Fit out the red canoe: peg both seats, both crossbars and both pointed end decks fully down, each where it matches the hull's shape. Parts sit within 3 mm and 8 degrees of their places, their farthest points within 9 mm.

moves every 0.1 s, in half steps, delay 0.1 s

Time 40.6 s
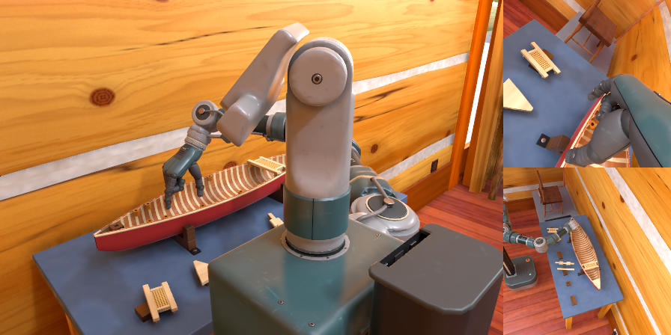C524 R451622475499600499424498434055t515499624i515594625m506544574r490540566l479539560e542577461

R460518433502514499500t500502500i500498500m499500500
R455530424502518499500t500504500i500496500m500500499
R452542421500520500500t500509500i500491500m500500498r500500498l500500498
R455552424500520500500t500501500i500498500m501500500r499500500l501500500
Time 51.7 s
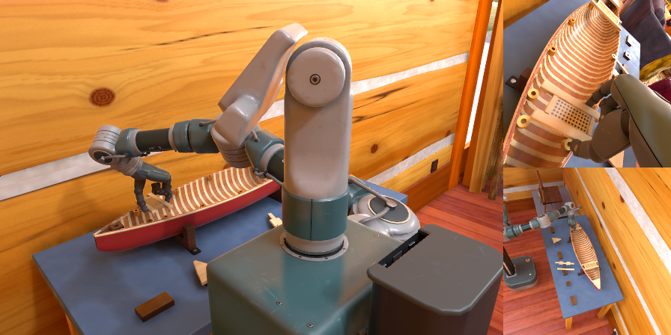C524 R431628482499600500576500566034t514512624i515578625m506545563r490543556l478542551e491569439

R493504500501498502500
R493504500
R494504499503500500500
R494506499
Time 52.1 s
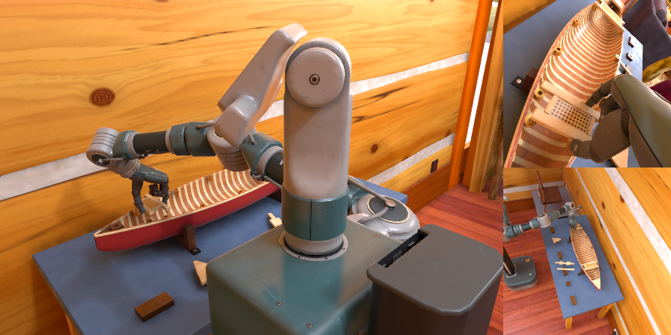C524 R429629483499600500575501566034t514512624i515578625m506545563r490543556l478542551e489570438

R496508498503500500500
R498510497t502521497
R500508497
R500508497
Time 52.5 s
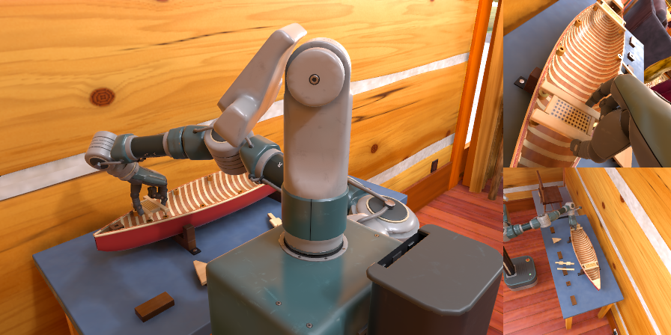C524 R428631483499600502575500566034t514512624i515578625m506545563r490543556l478542551e489572438

R500508497
R500510497
R500514497
R500514497
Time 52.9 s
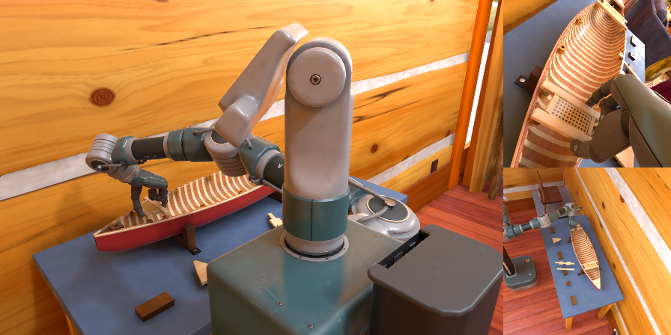C524 R428633483499600502575500566034t514512624i515578625m506545563r490543556l478542551e488573438

R500514497
R500516497
R500498497500500500500
hold
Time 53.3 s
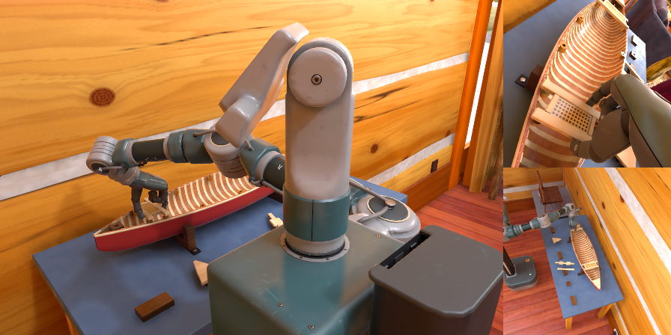C524 R428634483498600502575500566034t514512624i515578625m506545563r490543556l478542551e488573438

hold
hold
hold
Rt503522497
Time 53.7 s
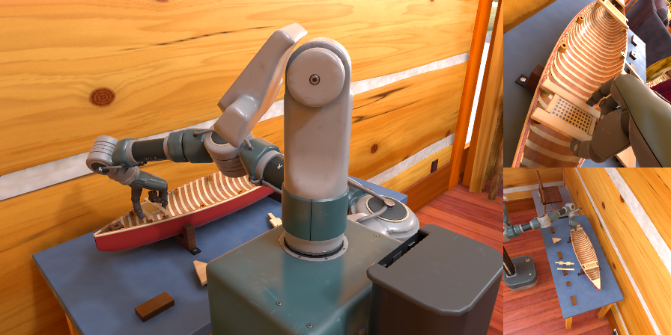C524 R428634483498600502575500566034t514512624i515578625m506545563r490543556l478542551e489573438

R502498496
R502508496501500502500
R502516496
R502518496
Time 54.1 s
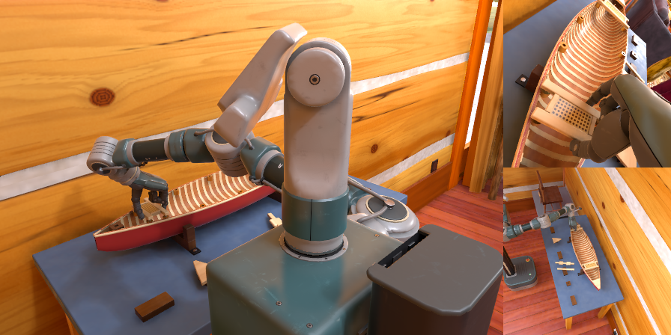C524 R428634483497600503575500566034t515512624i515578625m506545563r490543556l478542551e489573439

R500522497500500500500
R500518497
Rt502525496
Rt502524495i501489498
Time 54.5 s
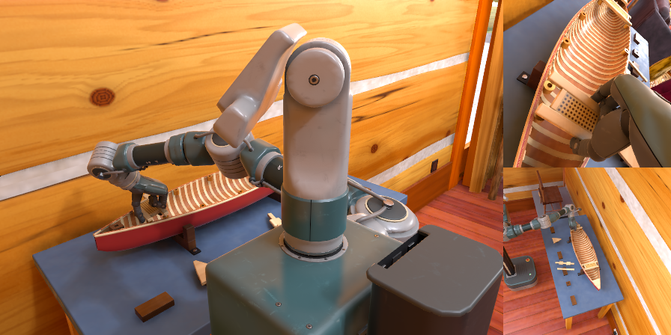C524 R428637483497600502575500566026t516515624i516569624m506545563r490543556l478542551e489574439

Rt502522496
hold
R504502499489500498500
R503504500477500499500
R504506502472500498500
R504506502473498499500
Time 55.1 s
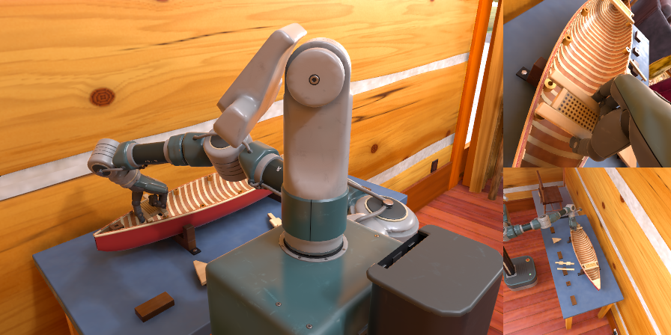C524 R428637482498600492575507566026t516516624i516569624m506545563r490543556l478542551e486577437

R503508500483498500500
R504510499492500499500
R505510497
R505510497e499518498
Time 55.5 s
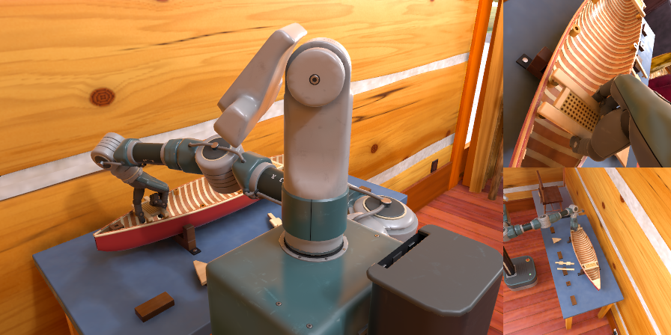C524 R428638483499598481575513565025t516516624i516568624m506545563r490543556l478542551e483581434

R505508497
hold
hold
R502502496t500515498i501492499
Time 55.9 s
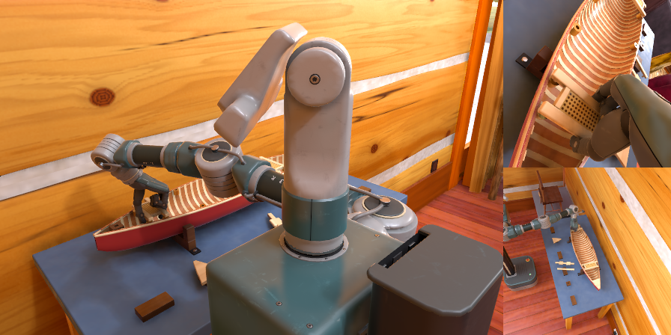C524 R428639483499598482575513565025t517517624i516568624m506545563r490543556l478542551e483582435

R502498496t500505500i500497500
Rt500499500i500501500
Rt500499500
Rt500499500i500501500
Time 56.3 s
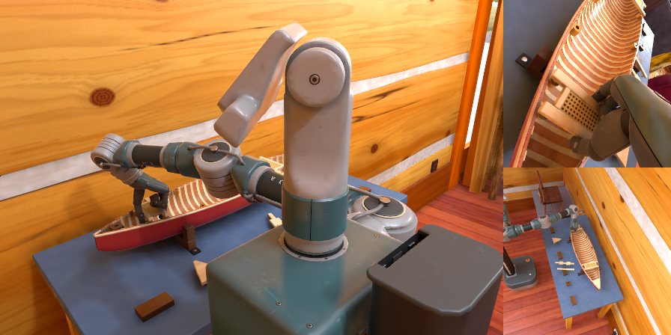C524 R428639483499598481575513565028t516515624i516570624m506545563r490543556l478542551e483582434

Rt500499500i500502500
Rt500495500i500507501m500500502r500499501l500499501
Rt500489500i500516501m500500503r500500503
Rt499492500i499513501m500499509r500498506l501498505
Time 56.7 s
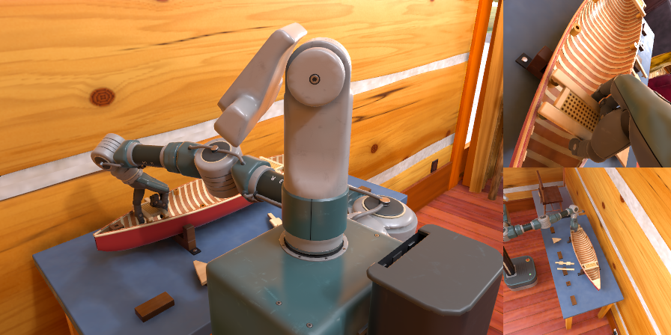C524 R428638483499598481575513565038t516509624i516579625m506545564r490542557l478541551e483582434

R504496495t499497500m500499507r500499504l501499504
R504488495i500502500m500498509r500497504l501499506
R502474496i500501500m500500506r500498503
R501450494m500500502r500499503l500499504
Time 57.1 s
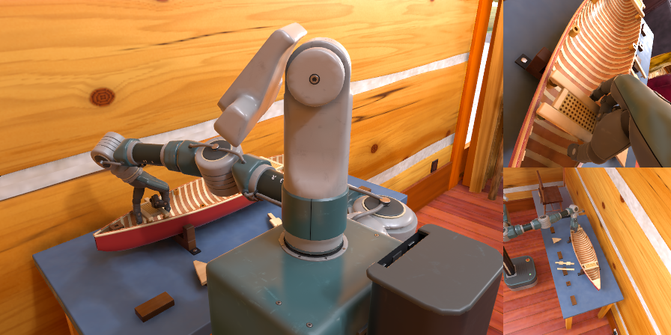C524 R428636483499598481575513565044t515506624i515587625m506543575r490540563l479539558e483581434

R500432493t500503500i500498500r500501503
R487444492503500508500t500505500i500496500
R473474489506502515500i500495500
R464494491507502520500t500504500i500495500
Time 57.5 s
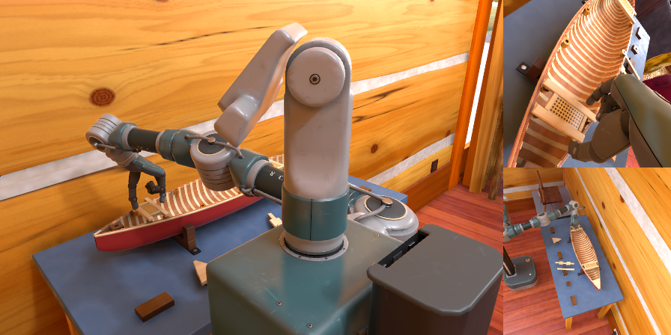C524 R424626482494598483574516565038t515510624i515583625m506543574r490540566l478539560e482576432

R464500491507502520500t500504500i500496500
R477504492504502512500t500501500i500499500
R495510493t500508499i500492499m500500498r500500499l501500499
R504518495t500499500i500499500m500501500r500499500l501500500
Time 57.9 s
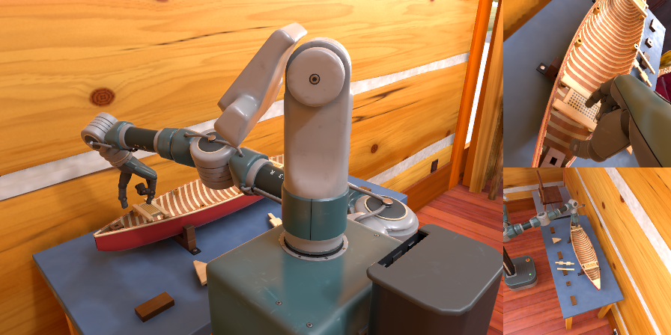C524 R419627482485598486574521564032t515514624i515578625m506543574r490541566l479539560e481576432

R505522497t500506500i500494500m500500499r500500499l500500499
R503524498t500498500i500504500m500500501r500500501l500501500
R502524496t500499500i500503500l500501500
R500530493i500506500l500500501
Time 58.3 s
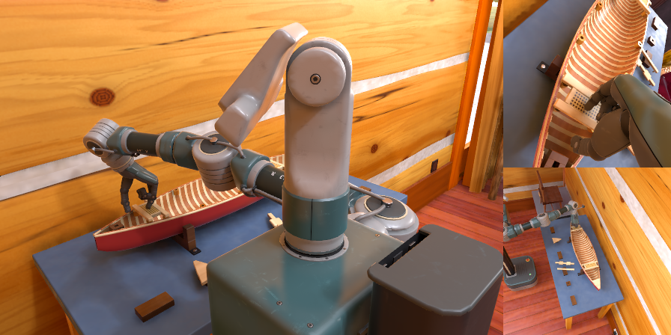C524 R419630482485598486574521565029t515515624i515574625m506543574r490540566l479539559e482578433

R501534494500500500500i500507501
R498532494i500508501
R497528492i500510502
R495512493i499513502
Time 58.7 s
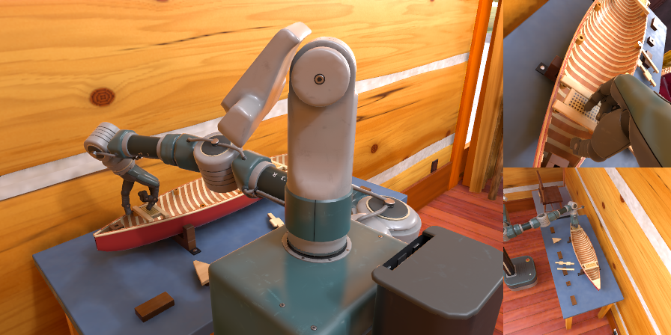C524 R420631482485598489574519565029t515514624i516573624m506543574r490540566l478539560e482579433

R495492493i499514502
R498468494i499514502
R502448496i500511501
R505454494i500498500
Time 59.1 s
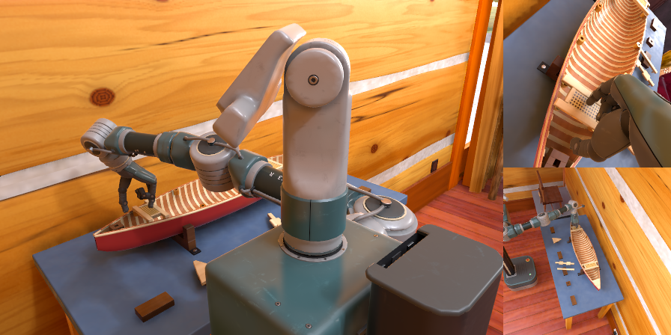C524 R419626482485598486574520564036t515514624i515587626m506543574r490540566l478539560e481576431

Ri500493499
Ri500493499
R502500496
Ri500498500
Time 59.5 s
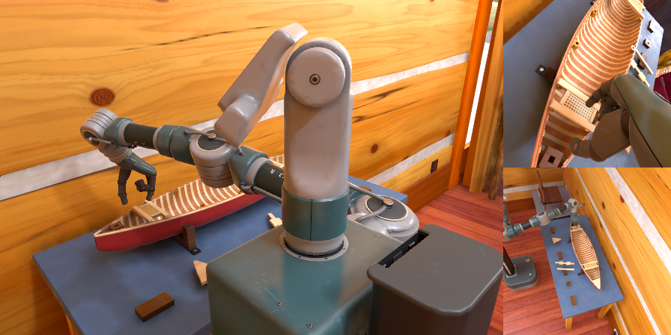C524 R419623482485598486574521564033t515514624i515580625m506543574r490540566l478539560e481575431

Ri500499500
hold
hold
R519498496503502500500t500499500i500501500e535496536
R535500495505504504500e568484570
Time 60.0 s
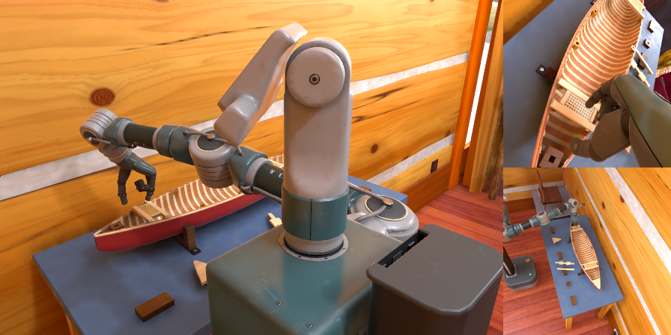C524 R420624481485598487574520564032t515514624i515579625m506543574r490540566l478539560e484574434

R547498497506504505500
R559500493508504504500
R574502490511506502500
R589504491512510504500
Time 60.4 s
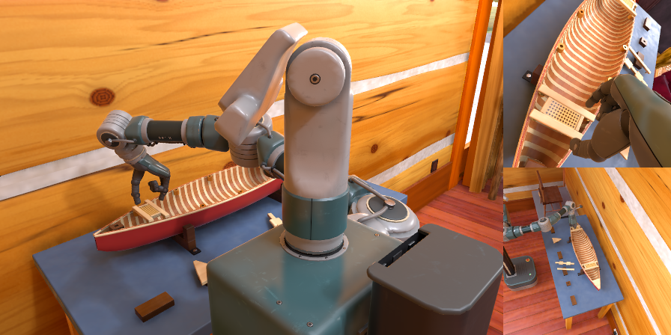C524 R432624482481598494576518563033t515513624i515580625m506543574r490540566l478539560e503569448

R602510490513510505500
R610512489516510506500
R612514490518512505500
R612514490518512505500
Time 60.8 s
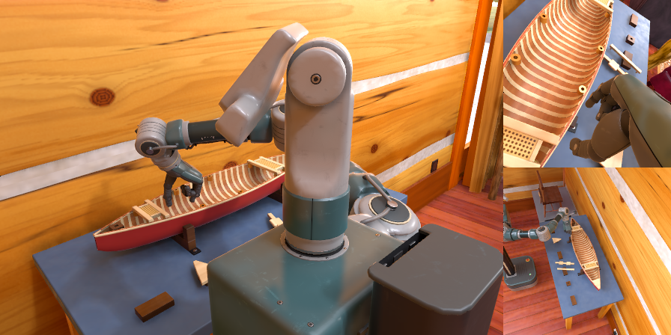C524 R455626481477597508580515558033t515513624i515580625m506543574r490540566l478539560e527567458

R611518488517512503500
R610520489517512503500
R611522491517512503500
R611526491518512502500
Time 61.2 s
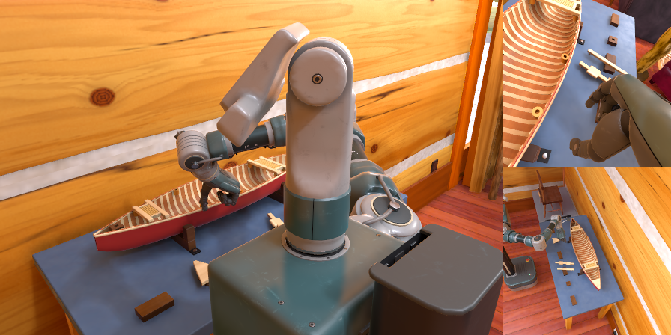C524 R478630480475594522585510552033t515513624i515580625m506543574r490540566l478539560e549569460

R611528491518512502500
R608530491518512502500
R608534491518512502500
R605536490518512502500e592528478
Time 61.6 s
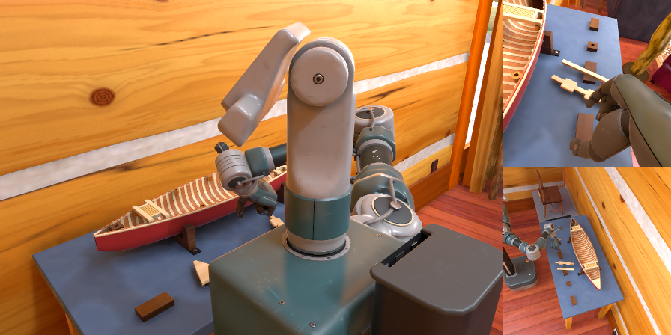C524 R502636479475590537589505546033t515513624i515580625m506543574r490540566l478539560e569575458

R604542491517512500500e591530473
R599544492517512500500e579534470
R582542492514510500500
R559534493513508501500
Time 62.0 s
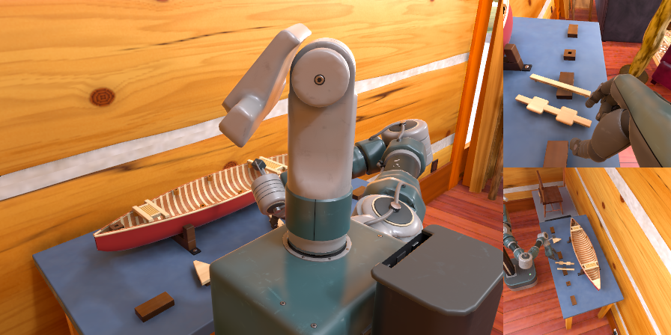C524 R522645479478584549592501539033t515513624i515580625m506543574r490540566l478539560e586582452

R531518495
hold
hold
hold
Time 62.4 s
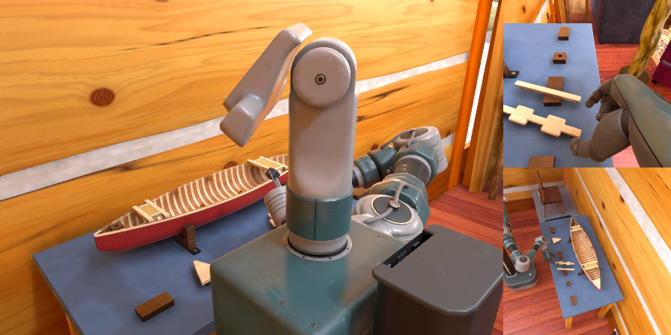C524 R526648478479583552593500538033t515513624i515580625m506543574r490540566l478539560e589583450

hold
R498500501
R491504518
R482510537
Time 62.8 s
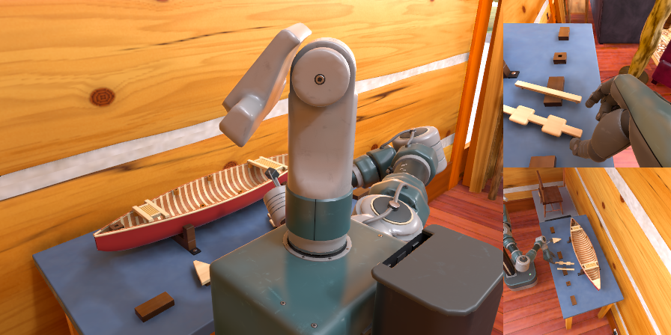C524 R526648480479583552593500538033t515513624i515580625m506543574r490540566l478539560e588583451

R477516550
R476520556499500498500
R479524546
R484528533
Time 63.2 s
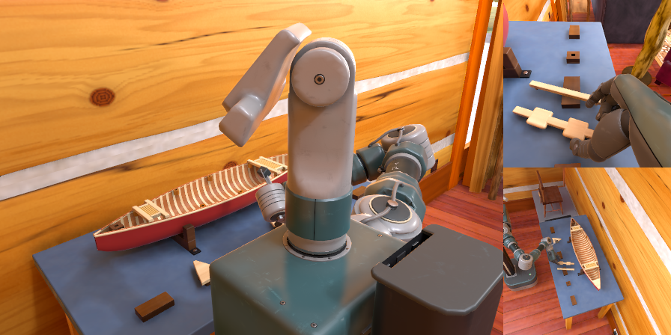C524 R521652491479583551593500537033t515513624i515580625m506543574r490540566l478539560e582583454

R491528516
R498524504t500503500i500497500
R500524497t500505500i500495500
R500520497t500505500i500495500
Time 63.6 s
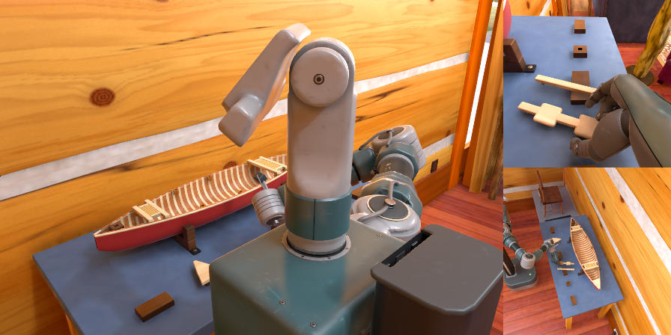C524 R520658494479583551593500537030t515516624i515578625m506543574r490540566l478539560e579585455

R500512497t500504500i500495500
Rt500504500i500495500
Rt500504500i500495500
Rt500504500i500495500
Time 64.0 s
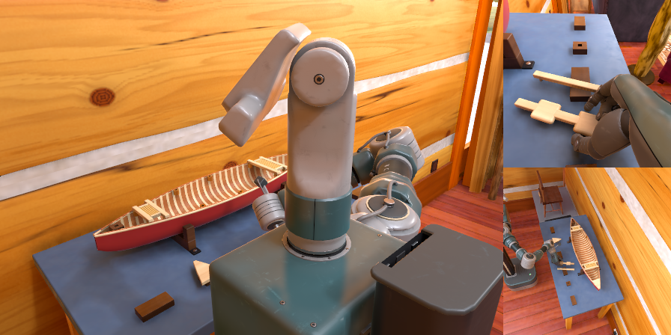C524 R520660494479583551593500537022t515521624i515572625m506543574r490540566l478539560e578585456

Rt500504500i500495500
Rt500504500i500495500
Rt500503499i500496499
Rt501510498i502489497m500500498r500500498l501500498
Rt501517496i502483495m500500497r500500497l501500497
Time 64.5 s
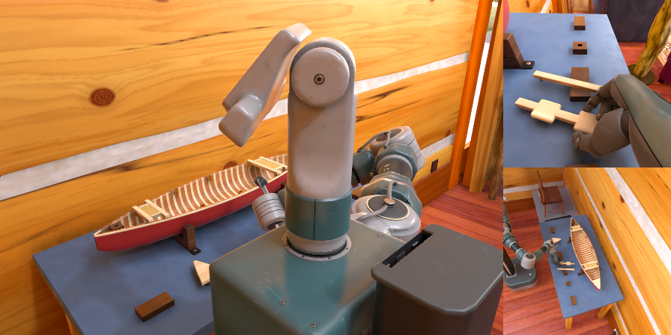C524 R520660494479583551593500537018t515522624i515568625m506543574r490540566l478539560e579585456

Rt502520495i503482494m500500497r500500497
R499496498t502521495i503481495m500500497r500500497l501500497
R499482498m500500497r500500497
R501464494i502481494m500500497r500500497l500500498e515482494
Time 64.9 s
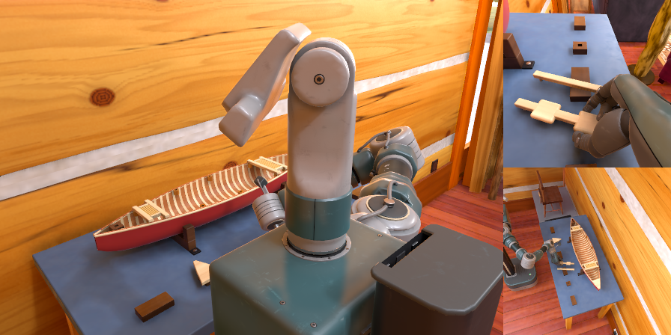C524 R520660494479583551593500537016t515524624i516567625m506543570r490540562l479539556e579585455

R506438484500496500500m500500497r500500497l500500498
R509416472500492500500
R506402467500488500500m500500497r500501497l500501498
R499398471500488500500
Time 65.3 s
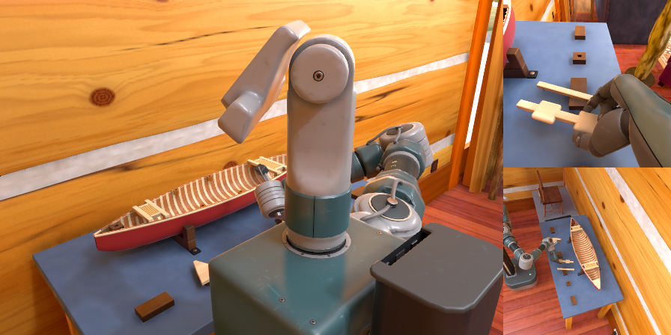C524 R521646490477583550591500541016t515524624i515567625m507543567r491540559l479539554e587581451

R483400490502488499500m500500497l500501498
R468408510502488499500m500501498r499501498
R449428535500488500500
R436450555500488500500e458464517
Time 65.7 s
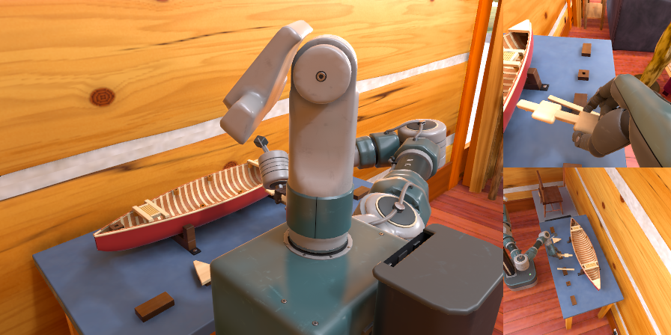C524 R516626490473583548587500549017t515524624i515567625m507544563r490541557l479540552e587577451

R428474568502488499500m500501499r500502499l500501499
R427490573502488499500
R429506574500486500500
R431514572503486500500
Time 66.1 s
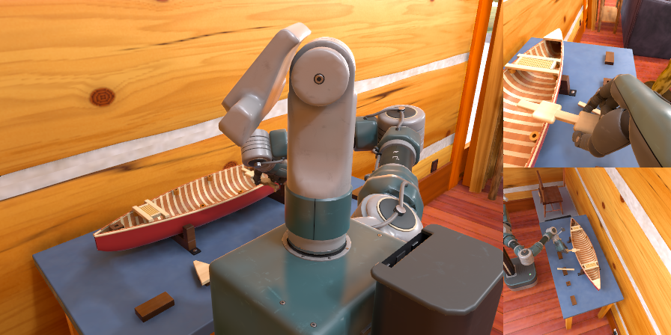C524 R501621505469584545582499557017t515524624i515567625m507545562r490543556l478541551e574571456

R431520572503488500500
R432524570503488500500
R441526558501488502500
R455522544501492502500e451506510
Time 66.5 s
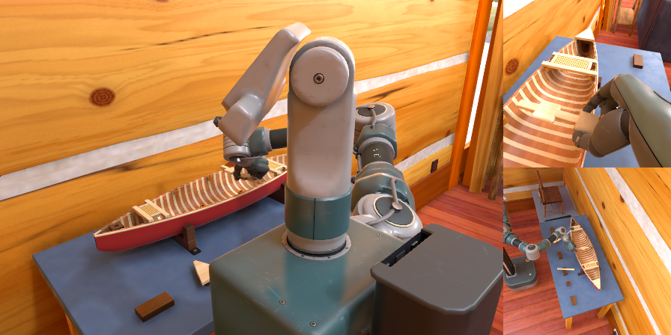C524 R486626520465583543577499564017t515524624i515567625m507545562r490543556l478541551e560572460

R477512523503496500500
R493504505
hold
R502500496500500500500
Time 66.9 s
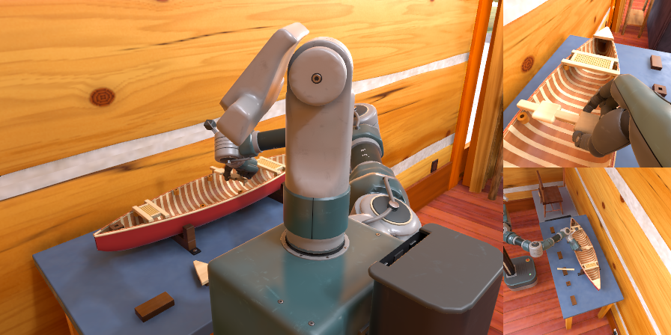C524 R481628525464583542575499566017t515524624i515567625m507545562r490543556l478541551e557572460

hold
hold
R496500498501500502500
R493502497504500502500
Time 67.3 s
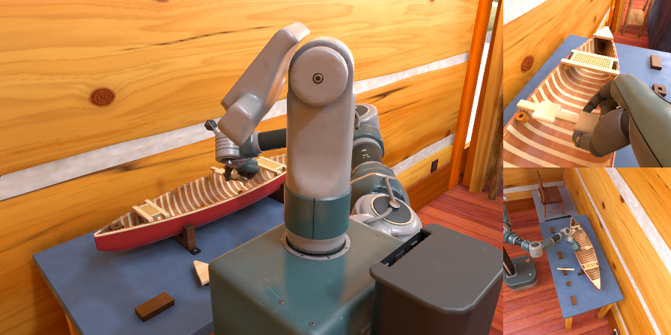C524 R482628525464583542575499566017t515524624i515567625m507545562r490543556l478541551e557573460

R491502497
R489504495503498500500
R491504497504498502500
R492504496
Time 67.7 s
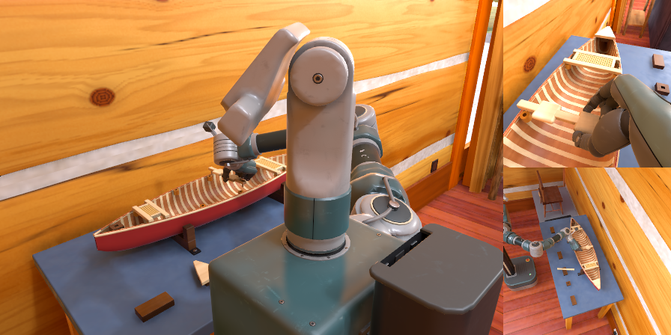C524 R480629525463582544574498567017t515524624i515567625m507545562r490543556l478541551e556573460

R495506496503500500500
R495508496503500500500
R498508497
R498508497
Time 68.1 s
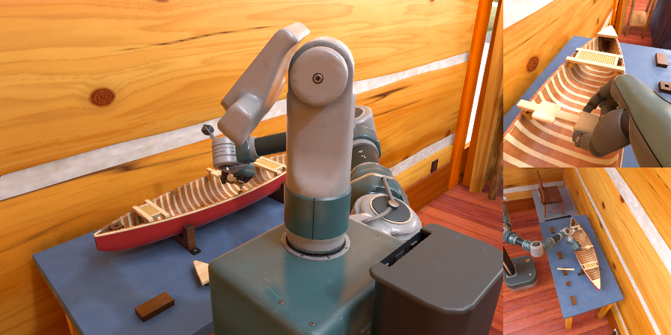C524 R478631525462581545574498567017t515524624i515567625m507545562r490543556l478541551e555574461

R500508497
R500508497
R500508497501500502500
R500510497
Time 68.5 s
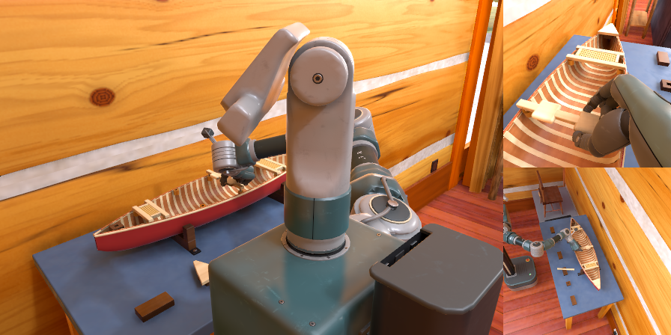C524 R478633525462580545574498567017t515524624i515567625m507545562r490543556l478541551e555575461

R500514497
R500516497
R499518498
R498520497t499520494
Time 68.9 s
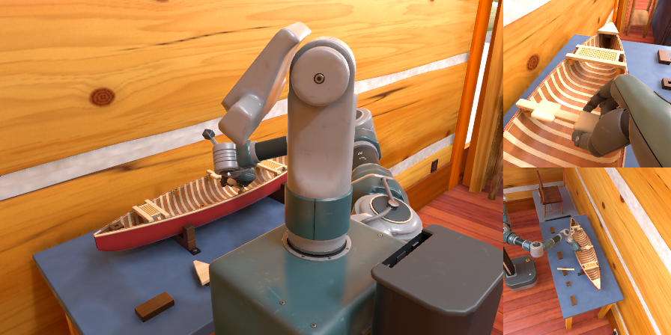C524 R479634525461580546574498567017t517524624i515567625m507545562r490543556l478541551e555576461

R499498498500500500500
R498494497500500500500
hold
hold
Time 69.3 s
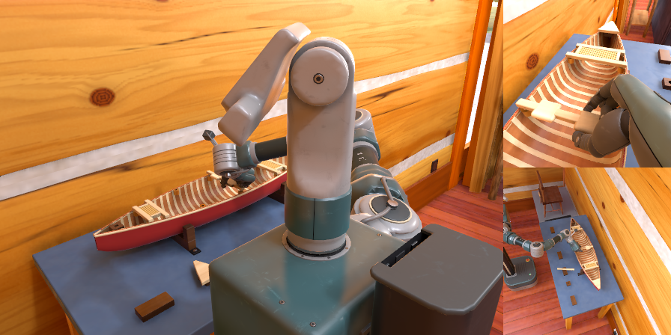C524 R478634525461580546574498567017t515524624i515567625m507545562r490543556l478541551e554576461

hold
hold
R499500496t500518495i503483495
R499502496t500508498i501492498
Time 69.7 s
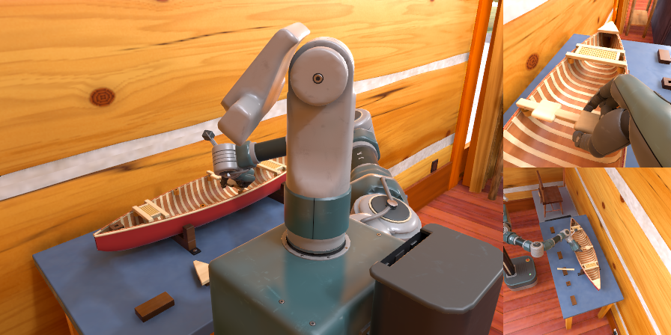C524 R478634525461580546574498567017t515524624i515567625m507545562r490543556l478541551e554576461

R499494496t500499500i500501500
R499482496499498498500
R499464496t500498500i500501500
R498454497498500501500t500498500i500501500
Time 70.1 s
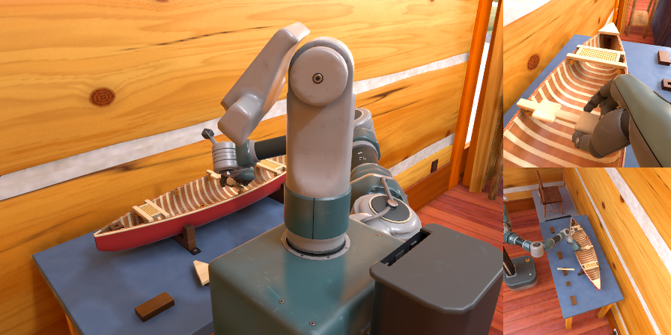C524 R478631525461580545574498568020t515522624i514570625m507545562r490543556l478541551e555574461

R483462497492500506500t500496500i500504500m500500501
R467480498484500511500t500495500i500506500m500499505r500499502l500499501
R457496498479500515500m500499506r500498506l500498505
R460502499479500515500t500498500m500500506r500498504l500499504
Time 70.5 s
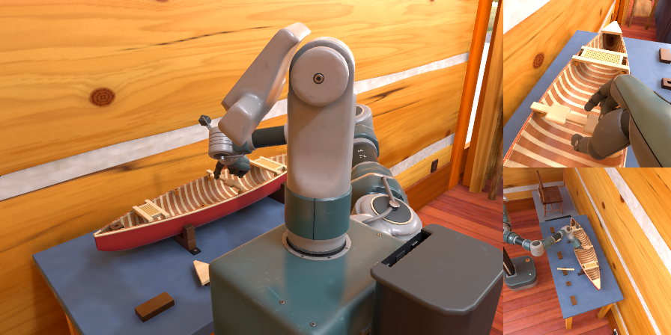C524 R472626525456582537574510567027t515518624i514575625m507544567r490542558l478540552e552573461

R474506498487500509500m500500506r500497504l501499506
R493508497495500503500m500499505r500499505
R499516496m500499504l501499504
R500522497r500501503l500500502
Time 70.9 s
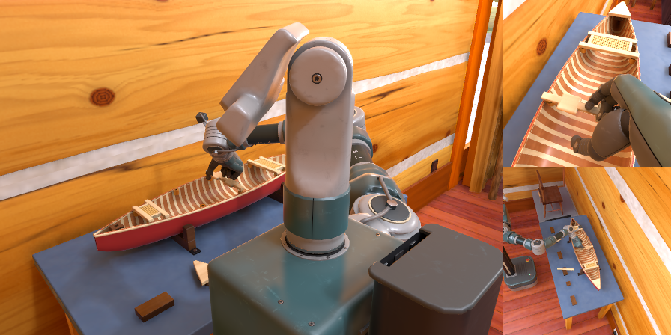C524 R469628525452582532573517566028t515517624i515576625m507543573r490540564l479539559e550574461

R500526497l500500501
R500532497r500500501
R498542497i499503501
R497538500i499506501
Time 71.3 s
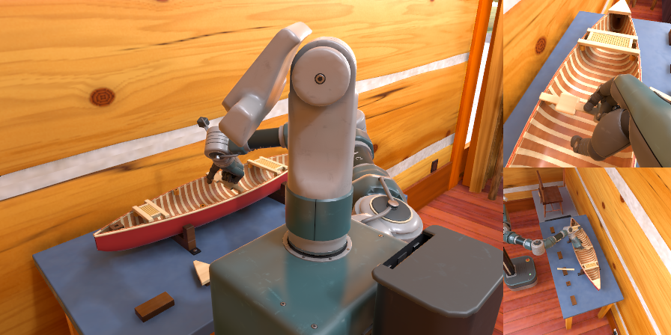C524 R469631525452581534573516566025t515517624i516570624m507543574r490540566l479539559e550575461

R498540497i498509502
R496534498i497511502
R496520498i497513502
R496500498i496514502
